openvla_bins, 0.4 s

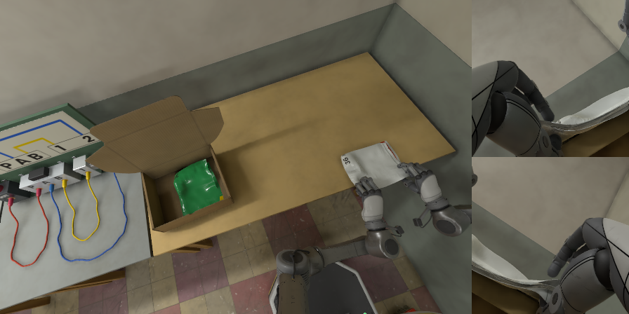R 637 45 833, -29 -53 80, -29 -75 -60, 10, tips 16 30 122, 19 67 124, 6 47 80, -11 44 72. L 488 98 831, -7 -59 80, 17 78 60, 9, tips 16 -30 122, 19 -64 124, 7 -47 80, -11 -44 71. Base. Camera 1693, -12 -41 -90

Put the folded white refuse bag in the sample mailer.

129 130 130 128 128 128 0 129 133 128 128 124 128 128 128 128 128 128 128 128 130 130 128 128 128 1 129 123 128 129 133 128 128 128 128 128 128 128 128 128 128
